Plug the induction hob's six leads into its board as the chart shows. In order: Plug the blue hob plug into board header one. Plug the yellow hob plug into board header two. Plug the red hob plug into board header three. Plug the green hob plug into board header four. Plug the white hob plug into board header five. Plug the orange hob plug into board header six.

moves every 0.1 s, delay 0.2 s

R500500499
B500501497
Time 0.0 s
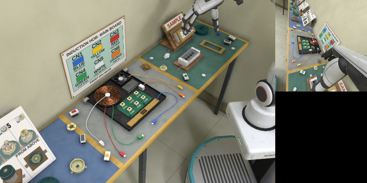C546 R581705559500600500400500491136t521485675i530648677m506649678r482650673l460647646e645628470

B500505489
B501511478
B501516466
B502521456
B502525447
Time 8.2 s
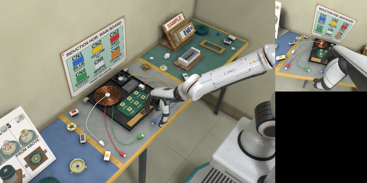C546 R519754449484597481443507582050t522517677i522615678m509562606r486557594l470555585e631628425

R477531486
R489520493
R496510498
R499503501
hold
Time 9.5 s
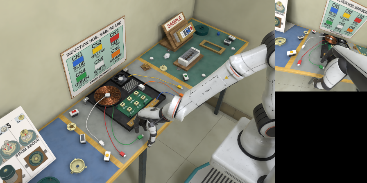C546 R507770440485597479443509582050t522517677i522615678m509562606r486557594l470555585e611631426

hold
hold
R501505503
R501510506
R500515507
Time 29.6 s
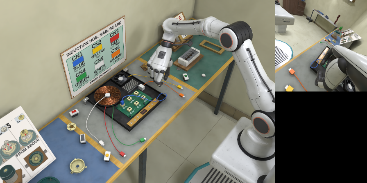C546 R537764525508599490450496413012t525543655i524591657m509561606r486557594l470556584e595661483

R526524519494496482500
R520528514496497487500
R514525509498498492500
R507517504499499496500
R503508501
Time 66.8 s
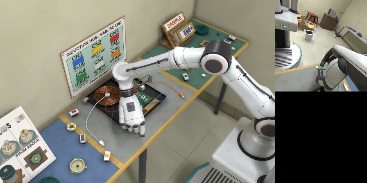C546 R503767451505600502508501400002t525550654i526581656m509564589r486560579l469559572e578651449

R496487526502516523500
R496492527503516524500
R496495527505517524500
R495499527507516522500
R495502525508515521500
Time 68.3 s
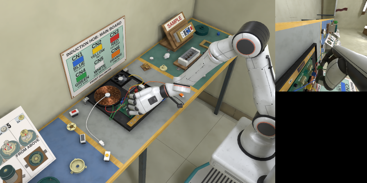C546 R490768488435554553437501422002t525550654i526581656m509564589r486561579l469559572e595640450

R498503501501500501500t502516493i503484492
Rt501511495i502488494
Rt500507497i500492496m500500499r499501499l500501499
Ri500492496
Rt501508497l501500500
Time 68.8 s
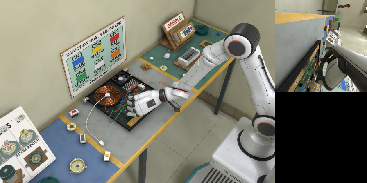C546 R488771490434549557435501424002t525549654i526581657m509564589r486561579l469559572e591644453

Rm500500501l501499501
Rt501507498
Ri502493497
Ri501493497
hold
hold
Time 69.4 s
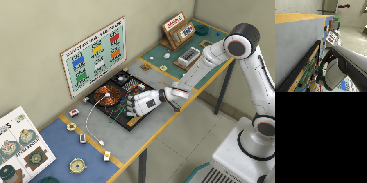C546 R488771490434549557435501424002t524549654i526581657m509564589r485561579l469559572e591644453

R501500500499500501500
R501502500496501504500
R501503501495501505500
R501502501497500504500r500500501
R501501501
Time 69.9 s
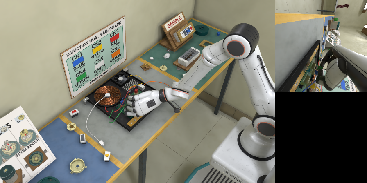C546 R488772490433549555434495425002t524549654i526581657m509564589r485561579l469559572e589645455

R501500500
R501501500499500500500r500500499
R501501500
R501501500499500500500
R501502500498500501500
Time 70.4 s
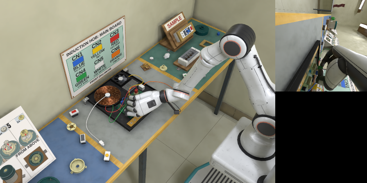C546 R488773490432549554435492425002t524549654i526581657m509564589r485561579l469559572e588647456

hold
R501501500499500500500
R501502500499500500500t501509497i502491496
R501503501t502510496i502490495
R501503501498500500500t502511495i502489494
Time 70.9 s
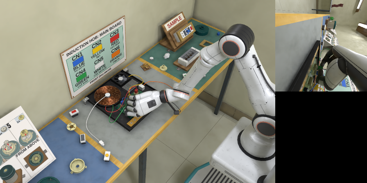C546 R488774490431550553435490425002t524549654i526581657m509564589r486561579l469559572e588647457

Rt502512495i502487493
hold
Rt503513495
hold
hold
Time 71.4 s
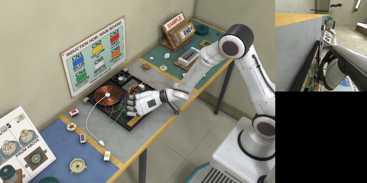C546 R488774490431551552435488425002t523550654i526581657m509564589r486561579l469559572e588648458

R502504501499500501500t503514494i503485492
R502506501497500501500t503515494
R501507501496500501500i503484492
R501508501497500500500
R502509501498500500500
R501506501
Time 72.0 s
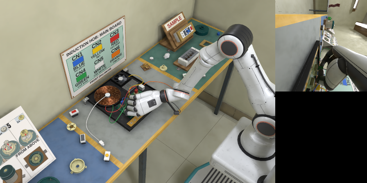C546 R488775490430552550435484425001t523550654i526581657m509564589r486561579l469559572e587649460

R501506502
hold
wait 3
R501504501500499500500t505513495i503485492m500500501r500500501l500500501
R501503501500498500500t504506498i502493496m500498507r500498506l501500504
R502501500500497500500t503499500i500502498m499501510r500496512l501497509
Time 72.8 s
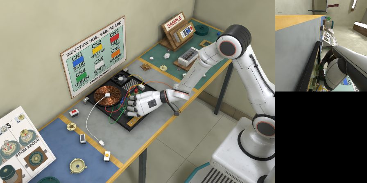C546 R488776490430552549435483425001t521551653i525582657m509564589r486561579l469559572e586650460

R503499499500497500500t503498501i500503499m499499513r500498507l501497509
R504497497t502493501i499506499m500497507l501498506
R506494495t501495501i499504500m500499506r500500503l501499504
R507488490497500496500t500494500i499505500r500500503
R506481484494501491500t500497500r500500503
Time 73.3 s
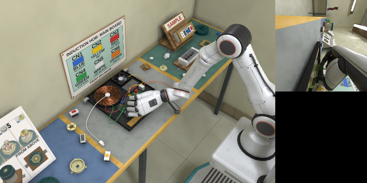C546 R489776489428552546438484423007t525546654i525587656m509561603r486558589l469556583e588649460

R499475479491502486500t500499500i500501500r500500502
R492474478488502483500
R485477480487502482500
R482483481488502484500
R481488482489502486500
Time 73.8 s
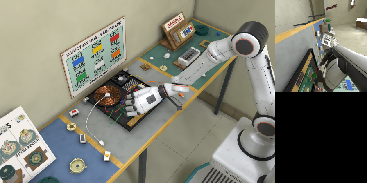C546 R489767480440570540434486426013t525543655i525591656m509562606r486557593l470555585e597639449

R482491483489501487500
R482493484489501488500
R481495484489501488500
R480497483489501487500
R478498482488501487500
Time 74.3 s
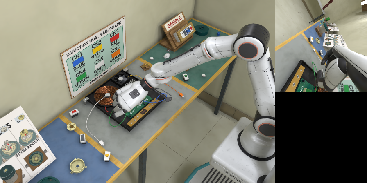C546 R479762469466591523428490431012t525543655i525591656m509562606r486557593l470555585e592640445

R475500481486502486500
R473503480485502484500
R471507478483503483500
R471510478482503483500
R473514481483504484500
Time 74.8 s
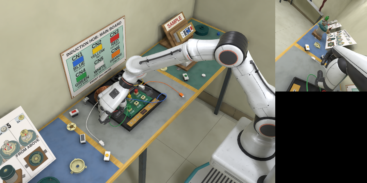C546 R467764458494600500425495435012t525543655i525591656m509562606r486557593l470555585e574654448

R477517484484504486500
R481521486485503488500
R485525489487503490500
R488525491490503493500
R493518495494502497500
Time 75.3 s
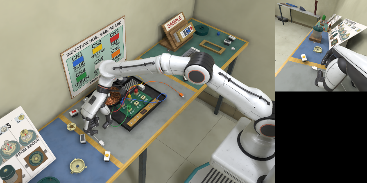C546 R456772448520595474421500439012t525543655i525591656m509562606r486557593l470555585e558678453

R498510498
hold
hold
hold
hold
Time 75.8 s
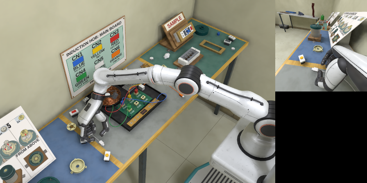C546 R453780444526590465419500441012t525543655i525591656m509562606r486557593l470555585e552693455

hold
R503501498
R506503495
R508506492
R508509492
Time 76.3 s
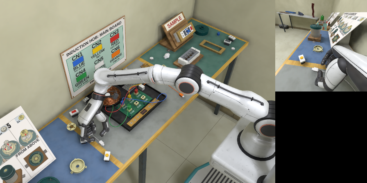C546 R454781443526590465419500441012t525543655i525591656m509562606r486557593l470555585e553691455

R506510494
R504509496t500503500i500497500
R503505498t499506500i500495500
R502503499i500495500
Rt500503500i501495500
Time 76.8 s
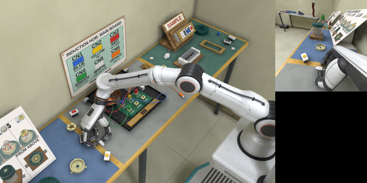C546 R456786441526590465419500441008t524546655i525588657m509562606r486557593l470555585e553690454

Ri501495500
Rt500502500i500495500
Rt500498500i500499500
R502500500t501504498i501495497m500500498r500500498l500500498
Rt501511495i502489494m500499495r500500496l501500496
Rt502516493i503485492r500500496l501501496
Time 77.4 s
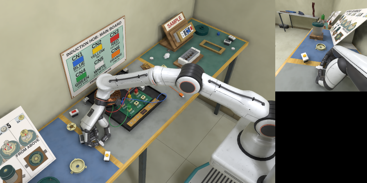C546 R456786441526590465419500441003t525548655i526583657m509562606r486557593l470555585e553690454

Rt501513494i502488493m500500495r500500496l501501496
Rt500510497i501491496m500500495r500500496l501501496
Rt500506498i500493498m500500496r500501496
R501498500m500500496r500501496l500501497
R502494500i501493497m500500496r500501496l500501497
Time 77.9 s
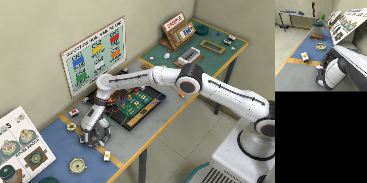C546 R456787441526590465419500441001t525550654i526582656m509561597r486557586l470556578e553690454

R503488502501500501500m500500496r500501496l500501497
R506477505505499504500m500501496l500501497
R510468508509499508500t501507497i502492496r499502498l500501498
R514465512513498512500m500502498l500501499
R518467517516497514500t501510496i502490495r499502499
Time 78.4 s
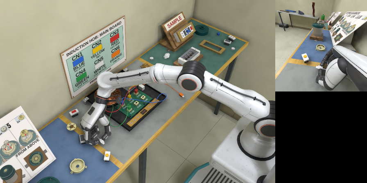C546 R457780442522593469420499441001t525550654i526582657m509562591r486559581l469558573e557678452

R522471520518497515500t501511495i502489494
R526474524520497517500t501513494i502487493r500501499
R528478526519497517500t501515493i502486492
R529483527518497517500t502516493i503485492
R527488526517497516500
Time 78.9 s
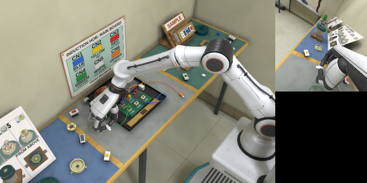C546 R466765455494600500423496437002t525550654i526582656m509564589r486561580l469559573e579649446

R525492524516498514500i503485491
R521495521513498512500i501484491
R519497519512498511500
R519498519511499511500
R519500518511499510500
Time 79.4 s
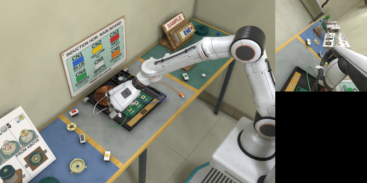C546 R477760469466590526427492432001t525550654i526582657m509564589r486561580l469559573e595638443

R519501519511499511500
R518502520511498512500
R520504523513499513500
R521506526514499515500
R521512529514499516500
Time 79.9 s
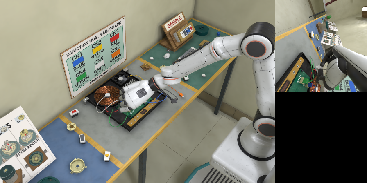C546 R485759479449576540430491429001t525550654i526582657m509564589r486561580l469559573e601636443

R520518531514499517500
R517522530512500514500
R512524526508500509500
R507520518505500505500
R504512509t502513493i503486492m500500499
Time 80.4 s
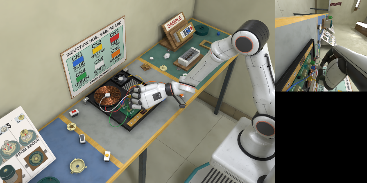C546 R495766497431546555434489426001t525550654i526582657m509564589r486561580l469559573e594644459

R502504504t502514493i503485492
Rt501510495i502489494l500501499
Rt501506497i501493496m500501499r500501499
hold
Rm500500501
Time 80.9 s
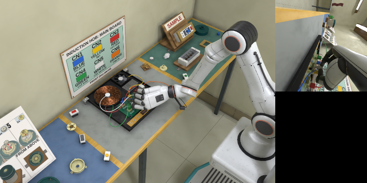C546 R497771501429543557434489426001t525550654i526582657m509564588r486561579l468560572e592648463

Ri501494497l501499500
Rt501506498
Rt500505498
hold
Ri500495497
hold
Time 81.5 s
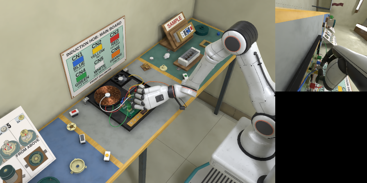C546 R497771501429543557434489426002t525549654i526582656m509564589r486562579l469559572e592648463

Ri501495498
hold
hold
R501500499
R501502499500499498500
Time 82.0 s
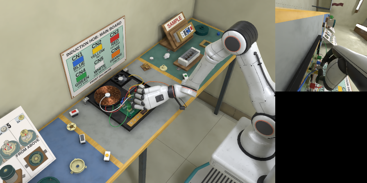C546 R497771501429543557434489426002t525549654i526582657m509564589r486562579l469559572e592648463

R501503499
R501502500499500500500i501494497
R502502500498500500500i501495497
R501502501
R501502500499500500500i501495498
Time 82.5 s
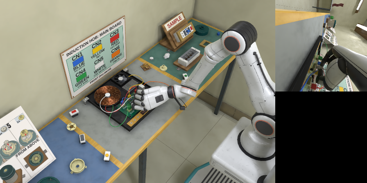C546 R497773500430544556434489425002t525549654i526582656m509564589r486562579l469559572e592648463

R501501500499500501500
R501501500499500501500
R501501501499500500500t501506498i501493497
R501502501498499500500t501508497i501492496
R501502501t502509497i502491496
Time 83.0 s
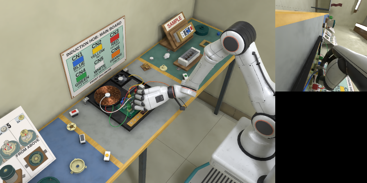C546 R497773501429545554435488425002t524550654i526582656m509564589r486562579l469559572e591649464

R501502501499499501500t502510496i502489495
R501502500t502511496i502488494
hold
Rt503511496
hold
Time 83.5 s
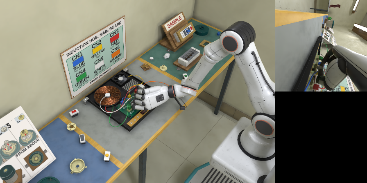C546 R497774501428546553436486425002t523550654i526582656m509564589r486562579l469559572e591650466

hold
R501503501498498500500t503512495i503487493
R501505501496497500500t503513495i503486493
R501507501496497501500t503513494
R502508501497497501500i502486492
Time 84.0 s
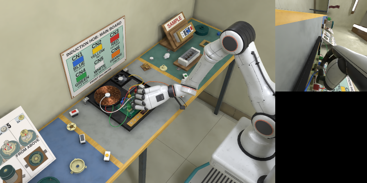C546 R497774501427546550437484424001t524550654i526582656m509564589r486562579l469559572e591650466

R502508501
R501507501
R500506500499500500500
hold
hold
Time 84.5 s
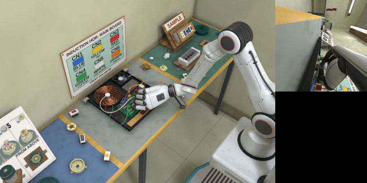C546 R497776501425548546440481422001t522551653i526582656m509564589r486562579l469559572e591653470

hold
hold
R500504501501500498500t504515494i503483492
R500504501501500496500
R500505500501500496500i503483491
R500505500501500496500
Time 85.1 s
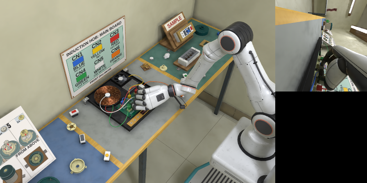C546 R497777501426549546440483422001t522551653i525583657m509564589r486562579l469559572e591652469

R499506501501500496500
R499506501501500496500
hold
hold
hold
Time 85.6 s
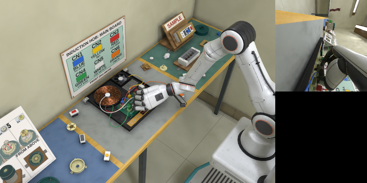C546 R497777501429552547439488422001t521551653i525583657m509564589r486562579l469559572e592650467

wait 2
R500504501500499500500t505513495i503484492m500499501r500499501l500500501
R501503500500498500500t504506498i501492496m500498507r500496504l501499502
R501501500500497500500t503499501i500501499m500499508r500498508l501497507
R502499499500497500500t503496502i500503500m500498509r500498508l501497511
R504498497t502493502i499506500m500500504
R506496495t503495502m500500503r500500503l501499505
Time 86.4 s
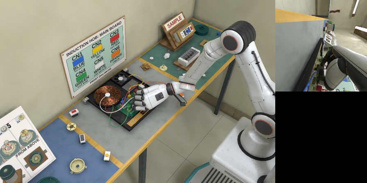C546 R497777501428553545442488420002t522550653i525584656m509562596r486559585l469557577e592650467

R511490493498501497500t501494500i499505500m500500503r500500503l501500502
R515483493495502493500t500497500i500502500m500500503r500500503
R520478496492502488500t500499500m500500503r500500503
R522477501490502484500m500500503r500499502
R523479507489503483500t500501500r500499502
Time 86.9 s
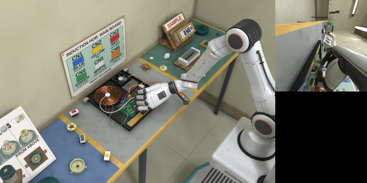C546 R502772497432559542440488421013t525542655i525591657m509561602r486558592l470556585e600642460

R523482511488504483500
R524486513488503483500
R526489515488502483500
R527492517487502483500
R529493519486503482500
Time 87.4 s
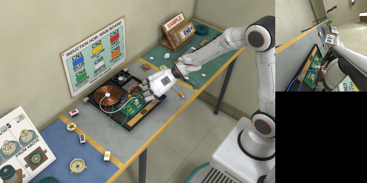C546 R516764501455584530434491426012t525543655i525591657m509561605r486557594l470556585e609636454

R531496521484503480500
R533499522483503480500
R534502524483503480500
R534505524483503479500
R533510523482504479500
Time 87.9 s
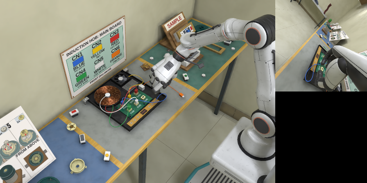C546 R534763510486599505428493431012t525543655i525591657m509561605r486557594l470556585e608642465

R531514522482504480500
R529520521482504481500
R526525519483503482500
R520528513487502486500
R514527508491502490500
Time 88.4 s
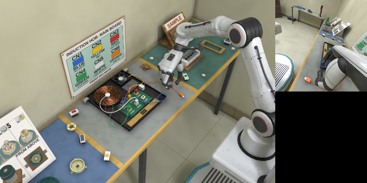C546 R551768520517595475422497437012t525543655i525591657m509561605r486557594l470556585e602656482

R508520504495501495500
R504512502
R501505500
hold
R500500499
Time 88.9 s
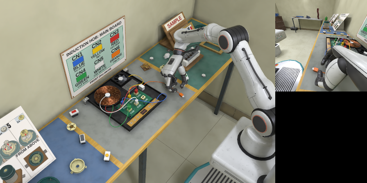C546 R558780524530586460420499439012t525543655i525591657m509561605r486557594l470556585e599672494

hold
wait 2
R502501497
R504504494
R506507491
R507509490
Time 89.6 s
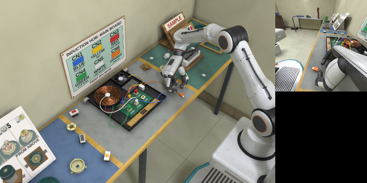C546 R558781523530587460421500439012t525543655i525591657m509561605r486557594l470556585e599671494

R506511491
R504510494t500502500i500497500
R502506497t500505500i501495500
R501503499i501495500
Ri500495500
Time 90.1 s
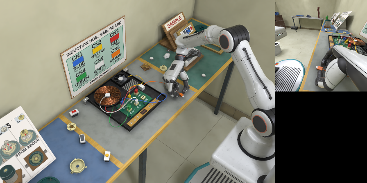C546 R561786519530587460421500439010t525544655i525589657m509561605r486557594l470556585e600671494

Rt499502500i500495500
Rt499503500i500495500
Rt499499500i500499500
Rt500505497i501495497m500501499r500500498l500500498
Rt500511495i502489494m500500496r500500496l500500496
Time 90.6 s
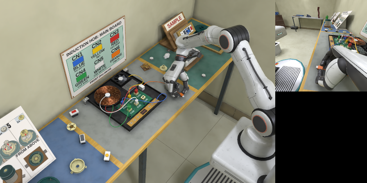C546 R561786519530587460421500439003t525548655i526582657m509561605r486557594l470556585e600671494

Rt501516493i503485492m500500495r500500496l501500496
Rt501513494i503487493m500500495r500500496l501501496
Rt501514493i503486492m500500495r500500496l501501496
Rt501513494i502488493m500500496r500500496
Rt500508497i500492496m500500496r499501496l500501497
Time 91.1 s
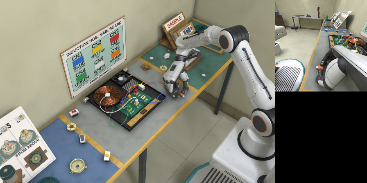C546 R561787519530587460421500439001t525549654i527581656m509562599r486557589l470556580e600671494

R500495499t500505498i500495497m500500496r499501496l500501497
R500489499502500501500i501494497m500500496r500501496l500501497
R497479498506499504500m500501496r500501497l500501497
R494470497510498508500r500502498
R490466494514498512500m500502498l500501499
